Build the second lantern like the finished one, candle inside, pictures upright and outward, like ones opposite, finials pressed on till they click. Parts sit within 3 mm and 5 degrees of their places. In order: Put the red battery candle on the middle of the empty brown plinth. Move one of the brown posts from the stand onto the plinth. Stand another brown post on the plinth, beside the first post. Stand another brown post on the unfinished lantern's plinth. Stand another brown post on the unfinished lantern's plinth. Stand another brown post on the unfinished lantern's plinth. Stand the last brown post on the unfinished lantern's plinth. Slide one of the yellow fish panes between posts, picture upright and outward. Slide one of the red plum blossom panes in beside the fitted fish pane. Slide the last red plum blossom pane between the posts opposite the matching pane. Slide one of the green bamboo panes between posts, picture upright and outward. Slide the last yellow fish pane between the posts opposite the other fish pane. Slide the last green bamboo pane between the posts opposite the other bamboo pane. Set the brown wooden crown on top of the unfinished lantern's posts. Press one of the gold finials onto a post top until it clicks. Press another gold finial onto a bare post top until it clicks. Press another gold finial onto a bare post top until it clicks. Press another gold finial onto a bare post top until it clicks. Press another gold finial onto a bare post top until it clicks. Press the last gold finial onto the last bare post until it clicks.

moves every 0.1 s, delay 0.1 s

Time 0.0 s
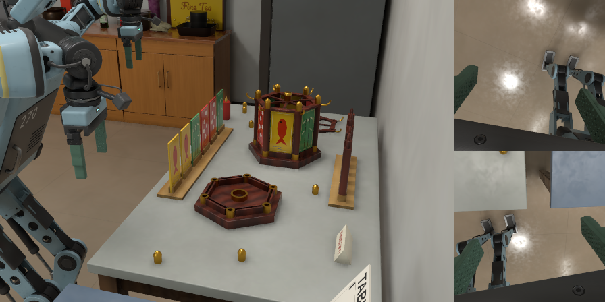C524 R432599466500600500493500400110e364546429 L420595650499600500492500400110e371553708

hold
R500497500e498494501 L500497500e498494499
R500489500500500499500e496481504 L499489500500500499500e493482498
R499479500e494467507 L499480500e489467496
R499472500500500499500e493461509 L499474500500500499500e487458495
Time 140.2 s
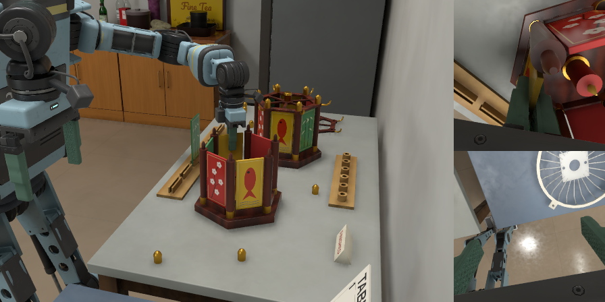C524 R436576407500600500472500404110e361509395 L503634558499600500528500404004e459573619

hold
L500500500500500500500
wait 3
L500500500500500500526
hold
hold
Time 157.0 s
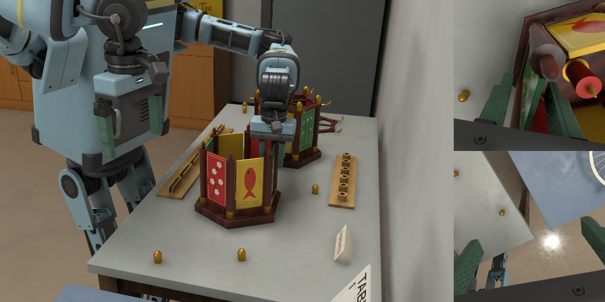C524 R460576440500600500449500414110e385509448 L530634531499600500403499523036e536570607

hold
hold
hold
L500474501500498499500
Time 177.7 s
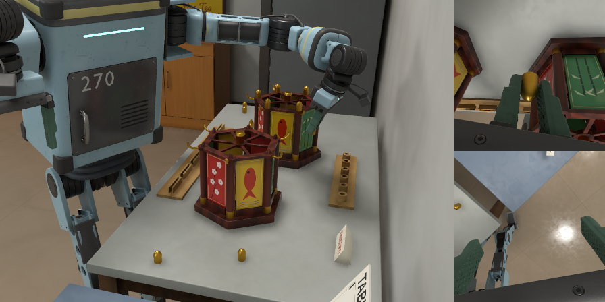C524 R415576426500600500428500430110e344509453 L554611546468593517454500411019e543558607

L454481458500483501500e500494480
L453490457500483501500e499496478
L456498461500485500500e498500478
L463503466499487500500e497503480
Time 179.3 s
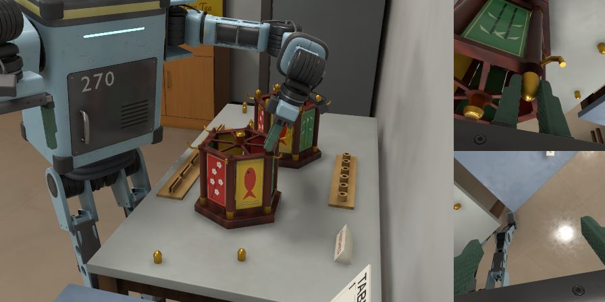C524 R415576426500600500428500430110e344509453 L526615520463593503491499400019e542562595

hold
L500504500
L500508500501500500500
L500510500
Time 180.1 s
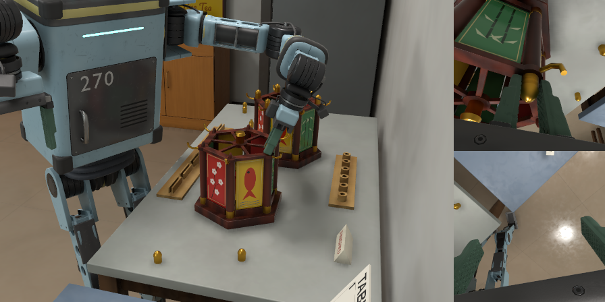C524 R415576426500600500428500430110e344509453 L526617519462593503491499400019e542563594

L500500501
L500499501
hold
L500499501500500499500
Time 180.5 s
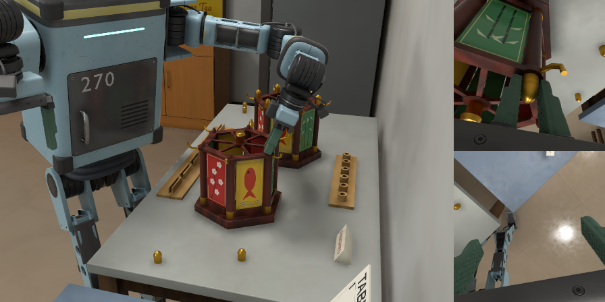C524 R415576426500600500428500430110e344509453 L526617520462593503491500400019e542563594

hold
hold
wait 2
L500500500501500500517
hold
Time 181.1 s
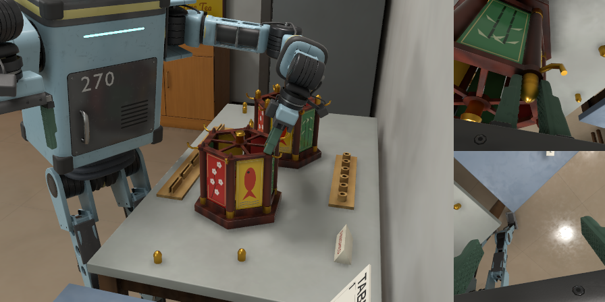C524 R415576426500600500428500430110e344509453 L526617520463593503491500400019e542563595

L500500500500500500500
hold
hold
hold
L500487500
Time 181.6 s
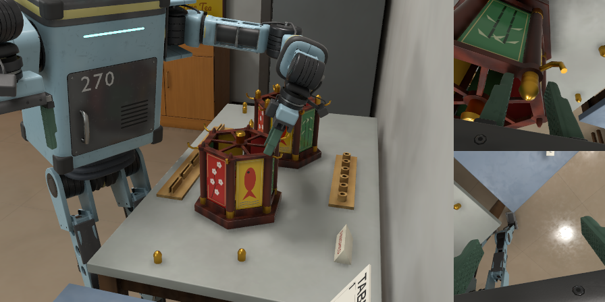C524 R415576426500600500428500430110e344509453 L526617520463593503491500400036e542563594

L500473501e502485501
L503465505500499499500
L506468512500499498500
L513478524500498498500
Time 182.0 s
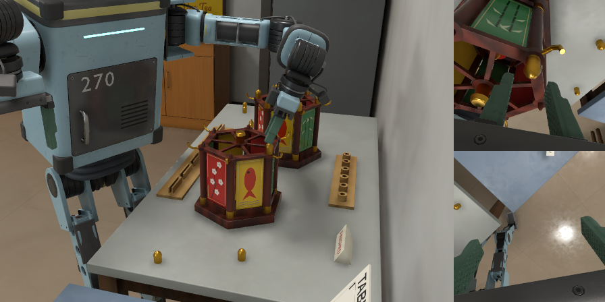C524 R415576426500600500428500430110e344509453 L526608520464593503492500400036e542558595

L520491537500497497500
L525500547500497496500
L528502552500498496500
L529503553501497496500
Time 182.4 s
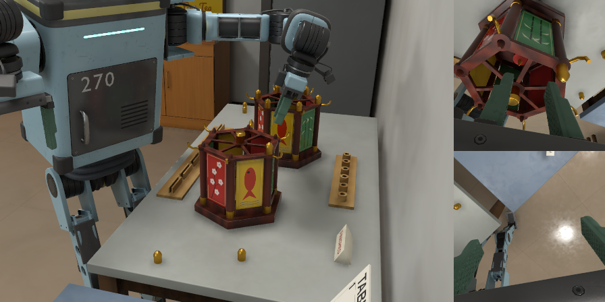C524 R415576426500600500428500430110e344509453 L536602538469595501495500400036e543556616

L529503553501497496500e491496549
L528503553500497496500e488495547
L529503553500497495500
L528504553501497496500
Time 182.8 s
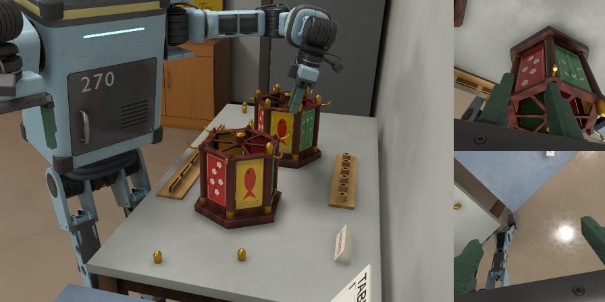C524 R415576426500600500428500430110e344509453 L546603558474597500499500400036e539554632

L527503551501497496500
L523502542501498497500
L517502531501499497500
L509501516
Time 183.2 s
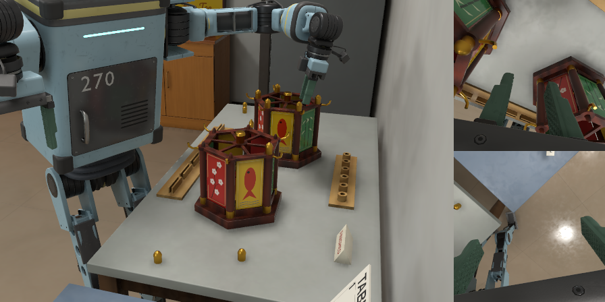C524 R415576426500600500428500430110e344509453 L558604582480598500504501400036e531554649

hold
L500500500
hold
B500500501
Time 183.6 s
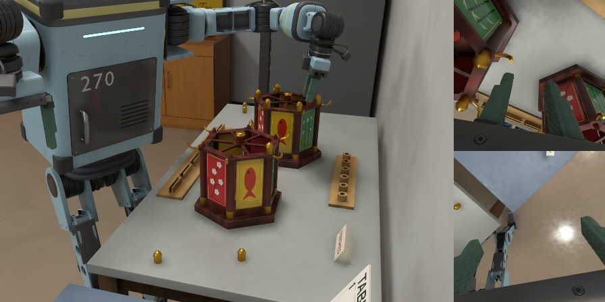C524 R415576426500600500428500430110e344509453 L560604584481598501504501400036e531554650

B498501508
B496502521
B492504536
B489505550
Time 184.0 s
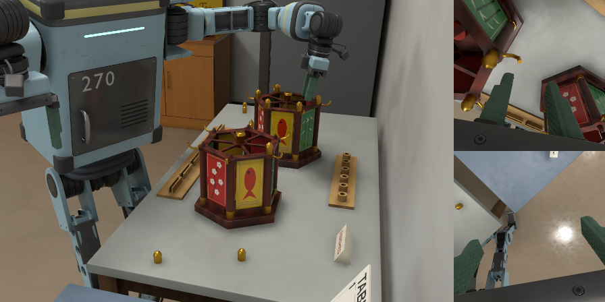C524 R419576426500600500430500428110e347509452 L559604589481598500506502400036e528554654

B487506560
B486506567
B485506572
B485506573
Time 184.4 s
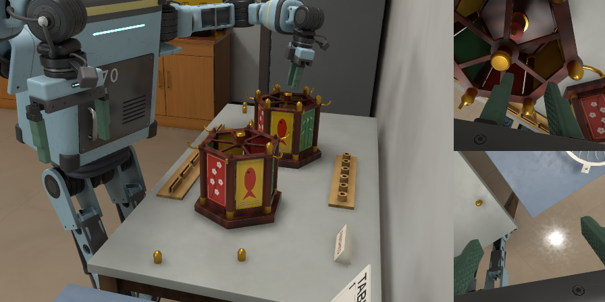C524 R440576435500600500443500417110e365509448 L550604620482598497524501403036e509554678

B485506569
B486506562
B489505554
B492504542
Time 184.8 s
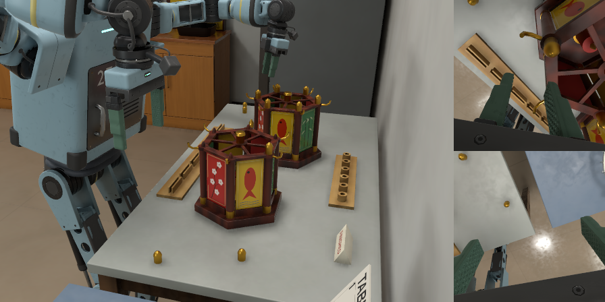C524 R464576451500600500462500408110e388508447 L533604654483598493543501410036e480554702

B494502528
B497501513
hold
hold
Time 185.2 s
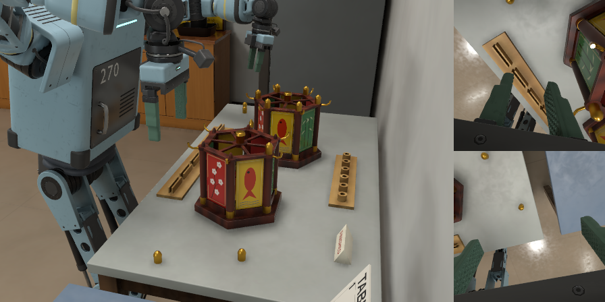C524 R473576459500600500471500404110e398509448 L523604667483598491552501414036e466554711

hold
hold
hold
L498511517500499499500
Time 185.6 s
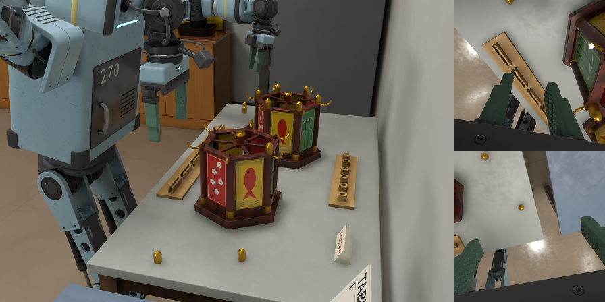C524 R473576458500600500471500404110e398509448 L523604667483598492551502414036e467554710

L498523534501498498500
L497532547501497497500
L496536552502497496500
L496537555502496496500
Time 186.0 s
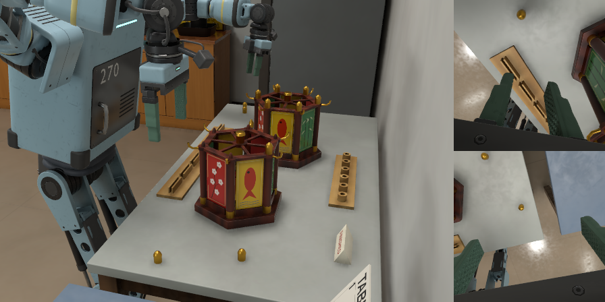C524 R473576458500600500471500404110e398509448 L522613679486599492554501416036e460554714

L496537555502496497500
L496537555502497497500
L496537555502497496500
L497537555502496496500
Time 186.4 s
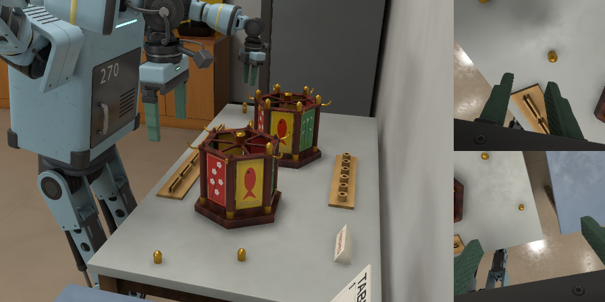C524 R473576458500600500471500404110e398509448 L520629703491599495558501419036e452554717

L496537555502496496500
L496537554503496496500
L497536552503497496500
L498531542502498497500
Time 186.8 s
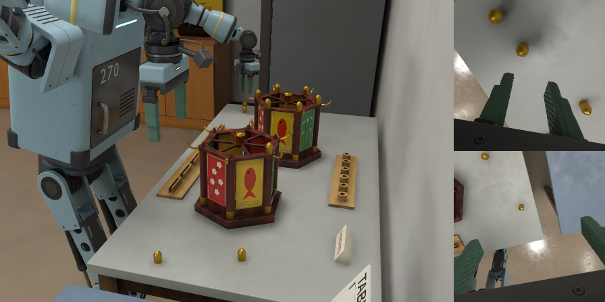C524 R473576458500600500471500404110e398509448 L517647730497600498563500422036e453556716

L498524531501498498500
L499513516
L500504505
L500500499501500500500
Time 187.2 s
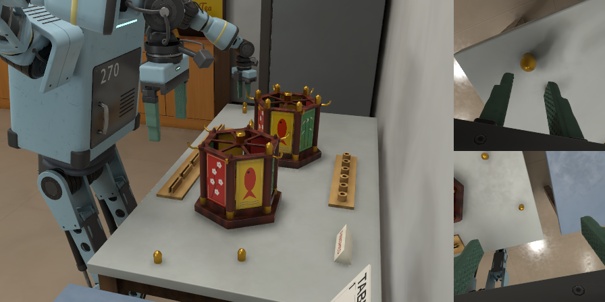C524 R473576458500600500471500404110e398509448 L516655742500600499565500424036e457560715

L500500499
hold
hold
hold
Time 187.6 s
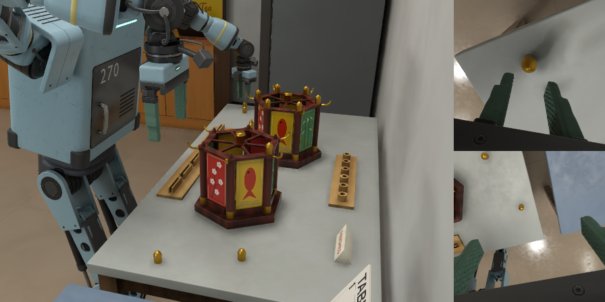C524 R473576458500600500471500404110e398509448 L516655742500600500565500424036e457559715

L501501499
L501501498
hold
hold
hold
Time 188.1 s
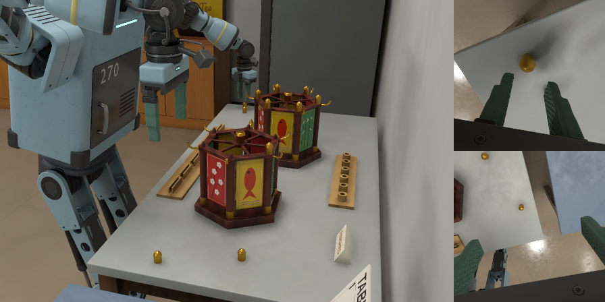C524 R473576458500600500471500404110e398509448 L517656741500600500565500424036e457560715

L503506506
L505513510
L504518507
L502519502
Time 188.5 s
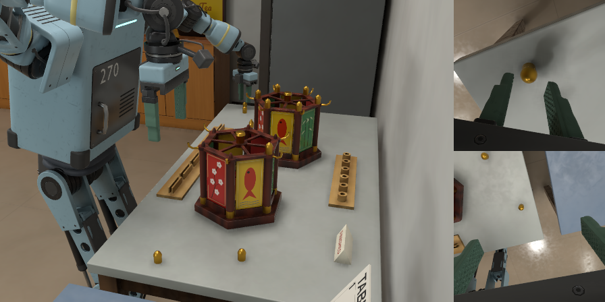C524 R473576458500600500471500404110e398509448 L518659744500600500565500424036e460562713

L500517500
L500513500e509506494
L500507500
hold
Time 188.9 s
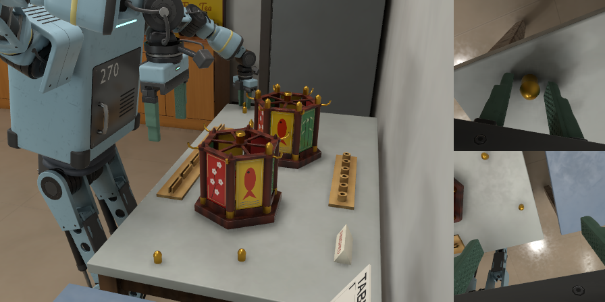C524 R473576458500600500471500404110e398509448 L518666744500600500565500424036e465567710

L499501501
hold
L500500500
hold
hold
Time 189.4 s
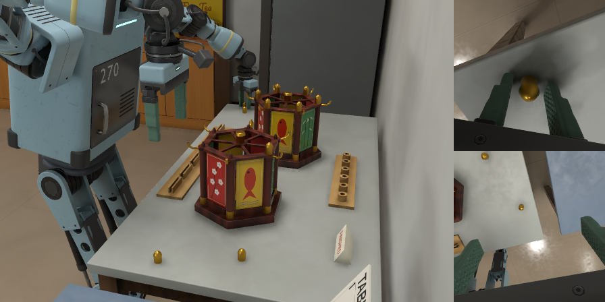C524 R473576458500600500471500404110e398508448 L518666744500600500565501424036e465567710

hold
L500499501499500500500
hold
hold
hold
